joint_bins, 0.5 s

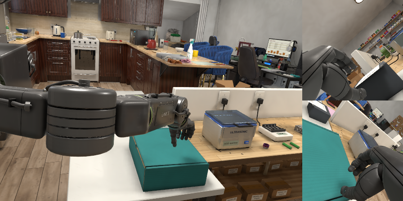R joints 101 45 -110 94 97 -29 0, 600 -110 956, 14 15 -98, 66 72 20, 30, tips 12 18 104, 18 60 105, 3 61 105, -11 61 102, -23 63 92. L joints -13 38 9 105 -28 -3 66, 540 402 873, 83 2 -56, -56 0 -83, 41, tips 12 -13 104, 17 -66 105, 3 -66 105, -11 -67 103, -23 -68 92. Torso joints 673. Base. Camera 310 -720 1302, 28 91 -31, 96 -27 9

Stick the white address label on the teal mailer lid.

128 128 128 129 127 128 129 94 128 128 128 128 128 128 128 128 128 128 128 128 128 128 128 151 100 132 102 116 155 115 99 129 124 128 128 131 128 128 131 128 128 131 128 128 131 128 128 128 128 128
